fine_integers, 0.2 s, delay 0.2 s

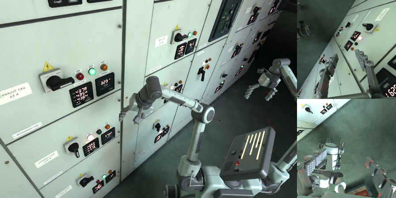R 467 -215 1165, 0 0 -100, 0 -100 0, 116. L 202 523 1205, 21 31 -93, -10 95 30, 58. Camera -320 511 1805, 74 -8 -67, -1 -99 12
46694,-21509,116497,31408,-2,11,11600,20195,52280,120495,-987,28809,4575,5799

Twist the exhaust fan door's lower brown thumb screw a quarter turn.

46687,-21507,116495,31416,-3,3,11600,27848,52557,123109,-1443,26219,6564,2364
